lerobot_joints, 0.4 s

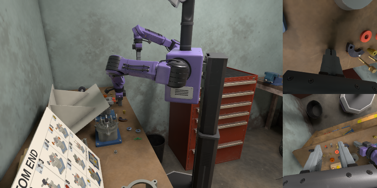R joints 122 73 84 112 -17 -141 73, 420 -330 318, 0 0 -100, -39 92 0, 42. L joints 97 0 59 78 -63 -52 -72, 501 -110 18, 11 -27 -96, 35 -89 29, 2. Torso joints 785. Base. Camera 1 1001 534, 27 -90 -34, -96 -28 -1
{"right_j1.pos": 122.4, "right_j2.pos": 73.2, "right_j3.pos": 83.7, "right_j4.pos": 112.0, "right_j5.pos": -17.2, "right_j6.pos": -140.5, "right_j7.pos": 72.6, "right_grip.pos": 44, "left_j1.pos": 97.1, "left_j2.pos": -0.1, "left_j3.pos": 58.7, "left_j4.pos": 77.8, "left_j5.pos": -62.7, "left_j6.pos": -52.0, "left_j7.pos": -71.9, "left_grip.pos": 2, "t1.pos": 784.8, "forward.pos": 0.0, "left.pos": 0.0, "turn_left.pos": 0.0}

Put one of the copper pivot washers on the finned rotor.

{"right_j1.pos": 122.4, "right_j2.pos": 73.2, "right_j3.pos": 83.7, "right_j4.pos": 112.0, "right_j5.pos": -17.2, "right_j6.pos": -140.5, "right_j7.pos": 72.6, "right_grip.pos": 44, "left_j1.pos": 97.0, "left_j2.pos": -0.1, "left_j3.pos": 58.6, "left_j4.pos": 77.9, "left_j5.pos": -62.9, "left_j6.pos": -51.7, "left_j7.pos": -71.9, "left_grip.pos": 17, "t1.pos": 784.8, "forward.pos": -0.1, "left.pos": 0.0, "turn_left.pos": 0.0}
